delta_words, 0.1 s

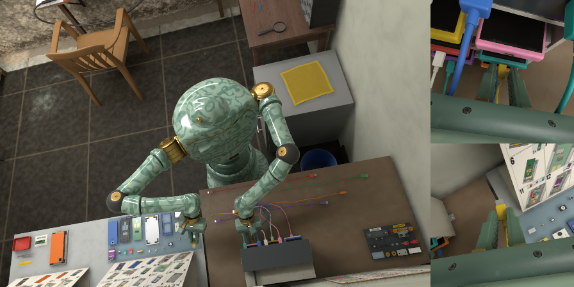R -347 1362 116, -11 77 -63, -99 -1 16, 14. L -104 1482 122, 9 77 -64, -99 0 -13, 19. Base. Camera 1577, -17 91 38, 98 18 0

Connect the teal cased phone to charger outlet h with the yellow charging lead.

R up 1 away 1 close 14 L up 1 away 2 tipaway 0 open 7 B500500500
